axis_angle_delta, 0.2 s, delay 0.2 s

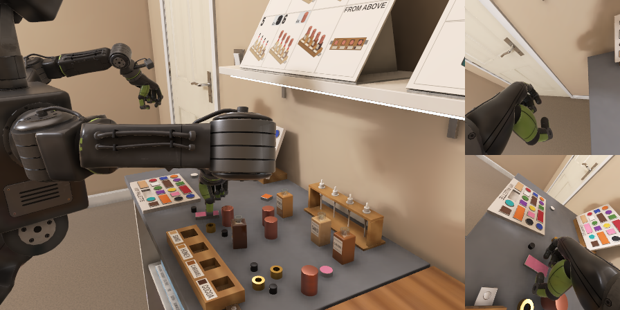R 392 -117 19, 0 1 -100, 51 86 1, 18, tips 17 24 106, 17 70 107, 6 43 75, -10 41 66, -22 39 60. L 480 378 211, 0 0 -100, -91 -42 0, 17, tips 17 -24 106, 17 -70 107, 6 -43 74, -10 -40 66, -21 -39 60. Base. Camera -54 -845 448, 56 77 -31, 80 -60 -4

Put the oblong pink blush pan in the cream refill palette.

right position: -0.1 0.2 -0.7; rotation: -0.79 0.43 0.45 0.4; gripper: 1.8; thumb: 0.0 0.0 0.0; index: 0.0 0.0 0.0; middle: 0.0 0.0 0.0; ring: 0.0 0.0 0.0; little: 0.0 0.0 0.0
left position: 0.0 0.0 0.0; rotation: 0.53 -0.84 -0.08 0.1; gripper: 1.8; thumb: 0.0 0.0 0.0; index: 0.0 0.0 0.0; middle: 0.0 0.0 -0.1; ring: 0.0 0.0 0.0; little: 0.0 0.0 0.0
base: 0.0 0.0 0.0
